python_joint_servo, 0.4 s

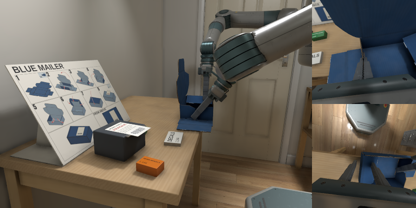R joints 100 28 -125 113 -90 48 -100, 527 -86 823, -1 19 -98, -2 98 19, 58. L joints 66 34 -101 127 -157 91 -79, 553 128 781, 60 3 -80, 4 -100 -1, 2. Torso joints 687. Base. Camera 441 1036 1055, 30 -92 -24, -95 -31 0
right.servo_j([1.753, 0.483, -2.182, 1.968, -1.578, 0.839, -1.742])
right.gripper.move(0.058)
left.servo_j([1.144, 0.599, -1.757, 2.224, -2.748, 1.584, -1.386])
left.gripper.move(0.002)
torso.move(0.687)
base.move(0.000, 0.000, 0.000)

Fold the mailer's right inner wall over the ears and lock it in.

right.servo_j([1.744, 0.429, -2.205, 1.939, -1.602, 0.878, -1.722])
right.gripper.move(0.057)
left.servo_j([1.146, 0.605, -1.757, 2.226, -2.746, 1.568, -1.395])
left.gripper.move(0.000)
